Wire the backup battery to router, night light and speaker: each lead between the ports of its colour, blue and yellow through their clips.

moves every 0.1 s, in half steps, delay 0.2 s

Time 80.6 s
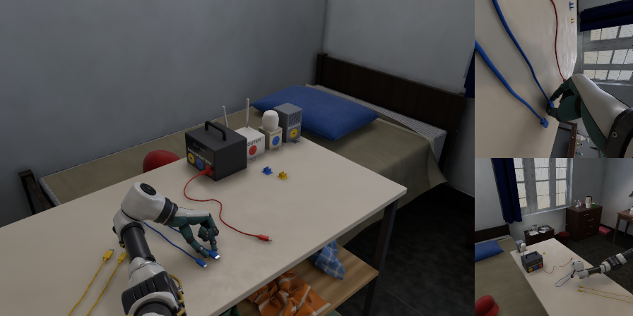C530 R477684452548575455569499572005t515533625i515562626m507543574r490540566l479539560e457649378

R500496496t502517494i503483494m500500497r500500497
R500488496m500500497r500500497l501500498
R501478497t501515495i502486495m500500497r500500497l500500498
R501466497t501509497i501491497m500500497r500500497l500500498
R499454498t501507498i501492498m500500497l500500498
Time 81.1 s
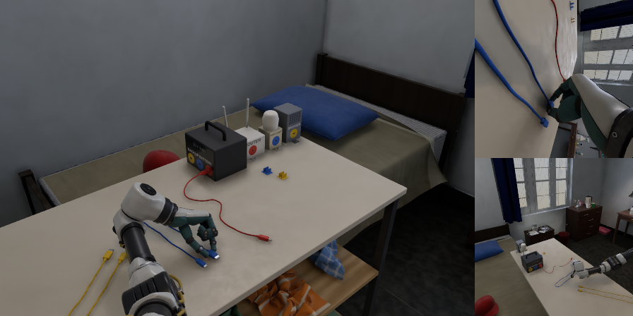C530 R477683452548575455569500572003t515534624i516560625m507543570r490540562l479539556e457649378

R501454497m500500497r500501497l500501498
R501462497t501508498i501492498m500500497l500501498
R500476496m500501498
hold
Rr499502499l500501499
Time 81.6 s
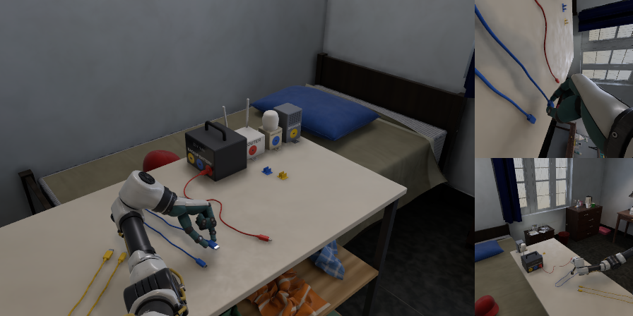C530 R477675452548575455569500572004t515533624i516561626m507544565r490541558l479540553e458648379

hold
hold
B500498501
B499494505
B497487510
B496480515
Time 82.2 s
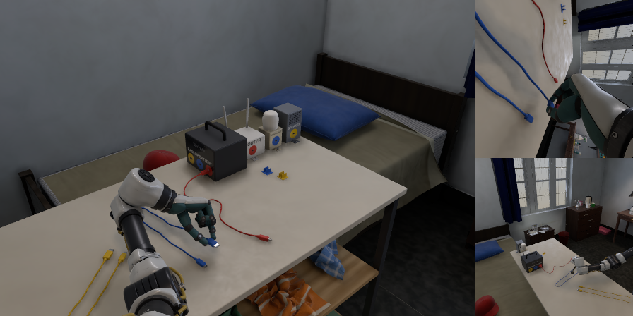C530 R477673452548575455569500572005t515533624i515561626m507544564r490542557l478542552e458647379

B495473520
B494468525
B493462529
B492458532
B492455535
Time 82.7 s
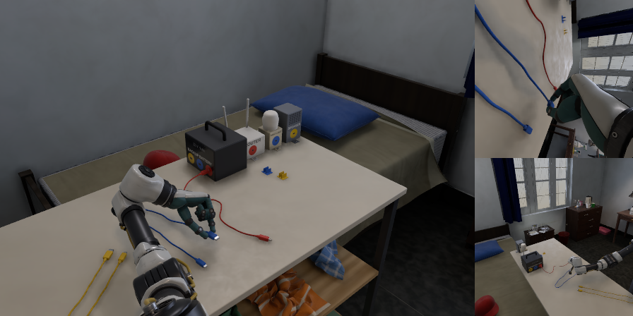C530 R476674460551575458564500577005t515533624i515561626m507544564r490542557l478542552e462647386

B492453536
B491451537
B491450539
B492451538
B492452537
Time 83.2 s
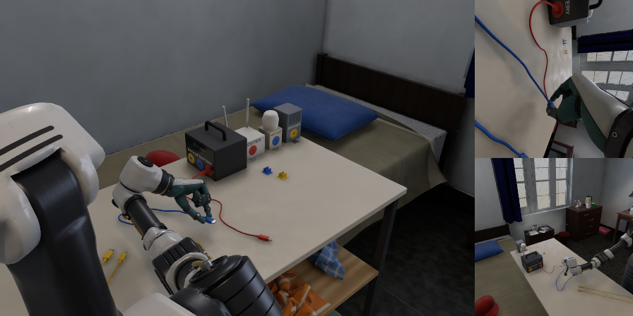C530 R473674476556575465553500585005t515533624i515561626m507544564r490542557l478542552e469647401

B492455534
B492458532
B493462529
B494467525
B495474520
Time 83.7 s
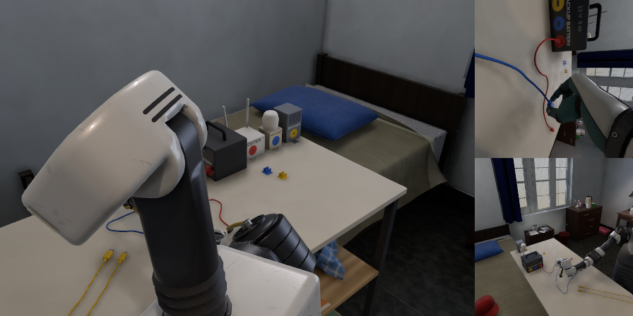C530 R467674492560575473541500591005t515533624i515561626m507544564r490542557l478542552e473647416

B496480516
B497486511
B499493506
hold
hold
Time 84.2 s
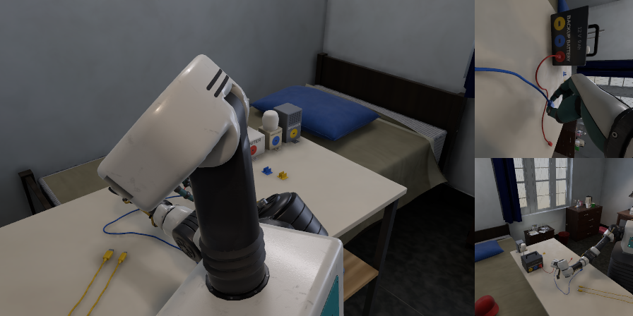C530 R464674500562575478534500594005t515533624i515561626m507544564r490542557l478542552e475648425

hold
hold
R503496501500498500500
R493492508500490500500
R484488520500478500500
